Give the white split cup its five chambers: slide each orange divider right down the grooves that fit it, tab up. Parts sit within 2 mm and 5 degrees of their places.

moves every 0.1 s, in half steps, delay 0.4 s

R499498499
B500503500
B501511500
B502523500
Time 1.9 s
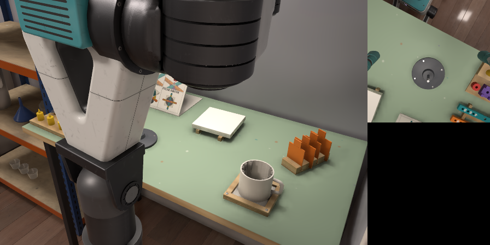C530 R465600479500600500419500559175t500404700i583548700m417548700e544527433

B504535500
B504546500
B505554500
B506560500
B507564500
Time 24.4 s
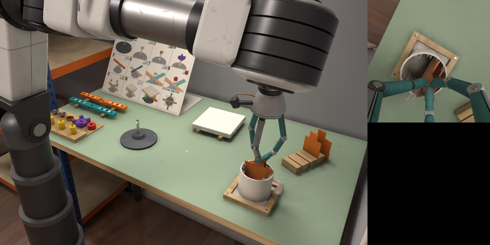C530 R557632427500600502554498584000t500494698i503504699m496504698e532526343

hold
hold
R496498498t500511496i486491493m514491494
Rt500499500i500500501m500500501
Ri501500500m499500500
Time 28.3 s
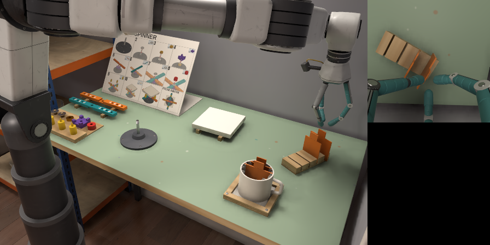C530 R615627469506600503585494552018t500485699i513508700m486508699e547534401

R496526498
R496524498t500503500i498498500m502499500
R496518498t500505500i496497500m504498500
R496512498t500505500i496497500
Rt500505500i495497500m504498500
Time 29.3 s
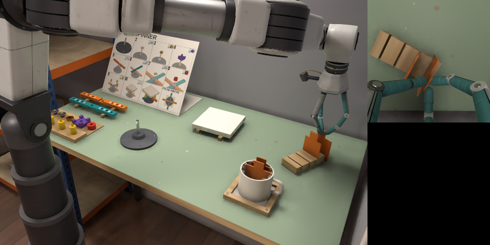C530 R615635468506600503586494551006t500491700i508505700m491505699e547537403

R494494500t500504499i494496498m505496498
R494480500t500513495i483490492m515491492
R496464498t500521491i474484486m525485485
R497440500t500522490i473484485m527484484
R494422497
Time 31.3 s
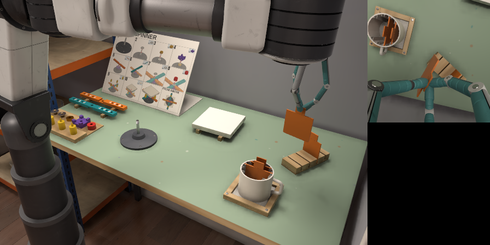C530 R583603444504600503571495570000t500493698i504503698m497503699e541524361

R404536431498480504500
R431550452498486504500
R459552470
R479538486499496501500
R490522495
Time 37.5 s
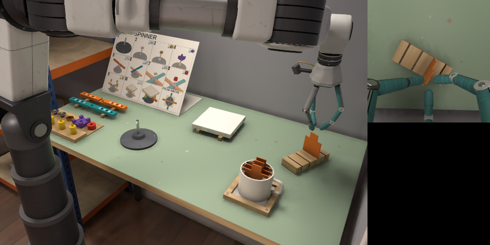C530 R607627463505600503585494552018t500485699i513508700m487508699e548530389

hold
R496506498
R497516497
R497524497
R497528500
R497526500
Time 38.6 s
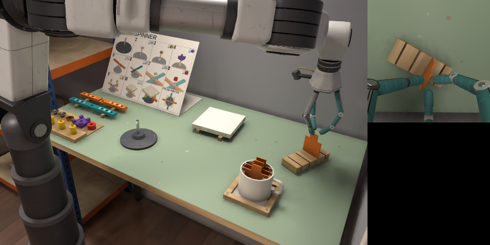C530 R607632463506600504586493551018t500485699i513508700m487508699e548532391

Rt500505500i495497500m504498500
Rt500499500i500499499m504497500
Rm504497500
R497498500m504496499
R497496500t500512496i488493495m509495495
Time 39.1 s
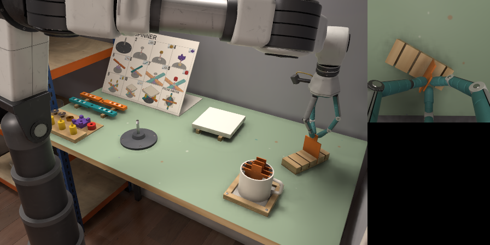C530 R607635463506600504586493551005t500491700i507505700m492505699e547533391

R496482501t500521492i477487490m518489490
R494462500t500527489i469483484m526484485
R494436497t500524490m527483485
R490416495
R478396485500496500500i472482485e497462459
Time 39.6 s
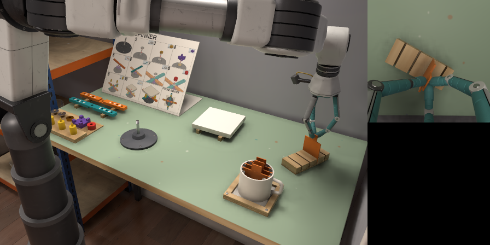C530 R607635463506600504586493551002t500490700i506503699m496503699e547533392

R461384473500492500500e494456437
R438384454500486500500
R420396437499482501500
R403418424499478501500
R393440416497476503500
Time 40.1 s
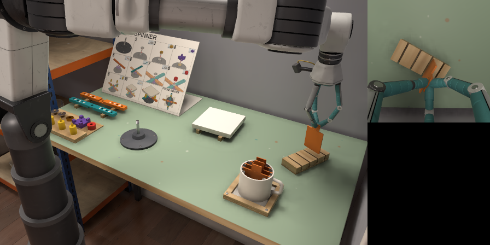C530 R607626463506600504586493551000t500493699i503504699m496503699e548529387

R386460412497474503500
R382478407497472503500
R379490407497472503500
R378496406497470503500
R378496406497472503500
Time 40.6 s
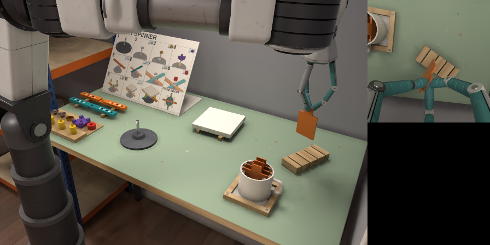C530 R594606453506600504580493560000t500493699i503503699m496503699e544523367

R379500407497472503500
R389516415497474503500
R402534427497476503500
R430550448
R457552469499490501500
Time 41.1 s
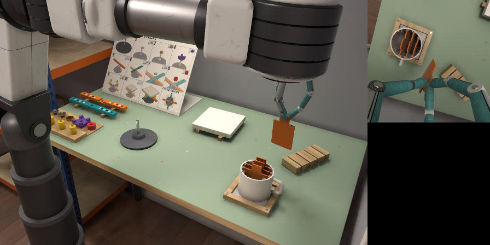C530 R570603434504600504566494575000t500493699i503503699m496503699e534524345

R478540485
hold
hold
hold
hold
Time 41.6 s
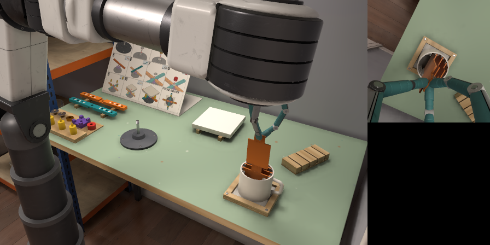C530 R553609420503600503555496584000t500493699i503503699m496503699e524524332

R500502500498498504500
R503504500498496507500
R503508500498496507500
R500510500
R499514499
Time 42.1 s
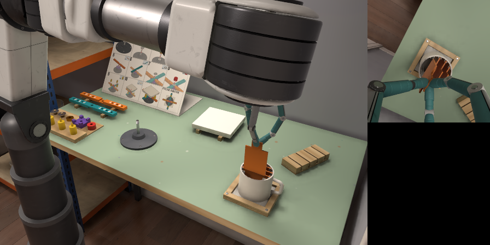C530 R552612419502600503554496584000t500493699i503503699m496503699e523524331

R496516498
R497520500
R497526500
R497538500
R497552500
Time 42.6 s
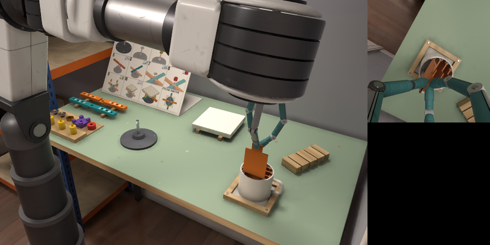C530 R552615419499600502552499585000t500493699i503503699m496503699e524524332

R497562500
R497564500
R497558500
R497548500
R497536500
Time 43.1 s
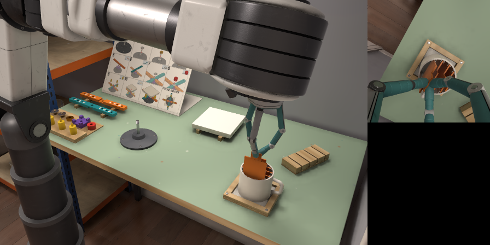C530 R552622419499600502552499585000t500493699i503503699m496503699e525524334

R497526500
hold
hold
hold
hold
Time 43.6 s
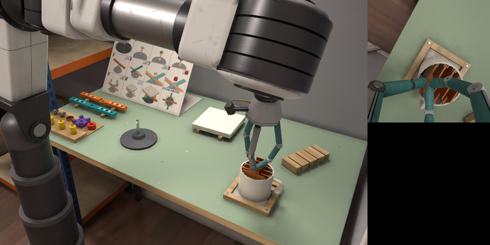C530 R553633419499600502552499585000t500493699i503503699m496503699e528525337

R496500498t500512495i486491493m514491493
R496498498t500499500i500500501m500500501
Ri501500500m499500500
Rt500499500i501501500m499501500
Rt500499500i501501499m499501499
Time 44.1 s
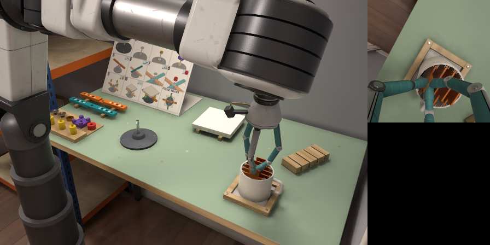C530 R552634419499600502552499585000t500493699i503503699m496503699e528525337

Rt500498500i502501500m498501500
Rt500495500i505502500m495502500
Ri505502500
Rt500498500i504501500m496501500
R497496500
R497488500i501500500
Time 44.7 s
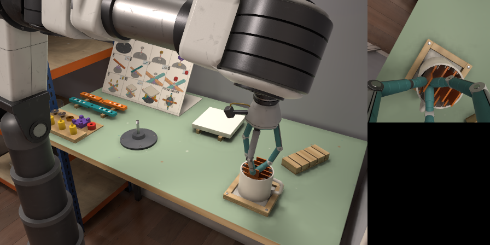C530 R552634419499600502552499585005t500490699i506506699m493505699e528525337

R497474500t500497500i504501500m497502500
R497454500t500491500i508504500m492505500
R496436498t500486500i512507500m488507500
R496414498t500484500i514509500m486508500
R496400498t500483500i515509500m485508500
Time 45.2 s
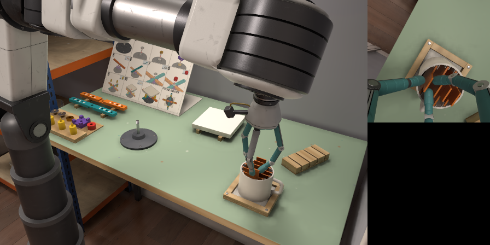C530 R552634419499600502552499585014t500486699i511507699m488507699e528525337

R497404500t500486500i513507500m487507500
R496420498
R497448500i504502500
hold
hold
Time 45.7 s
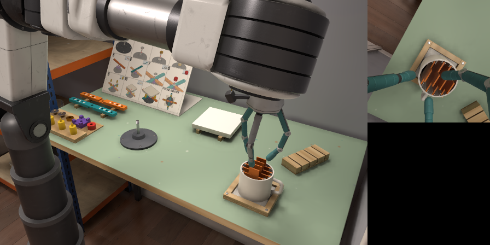C530 R552622419499600502553499585054t500466699i528517699m472516699e525523334

R497494500
hold
hold
hold
hold
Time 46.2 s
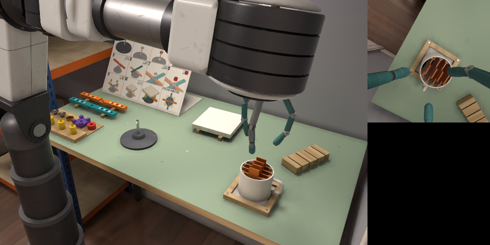C530 R552612419499600502552499585071t500458699i536521699m464521699e524523332

hold
hold
hold
hold
hold
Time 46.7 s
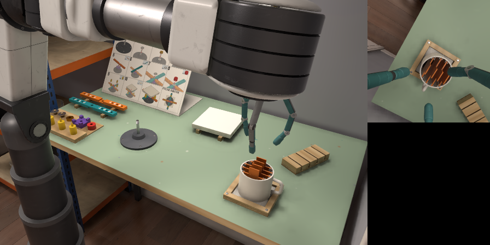C530 R552612419499600502552499585071t500458699i536521699m464521699e524523332

hold
hold
hold
hold
hold
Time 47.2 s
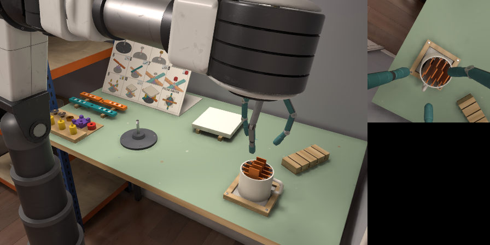C530 R552612419499600502552499585071t500458699i536521699m464521699e524523332

done
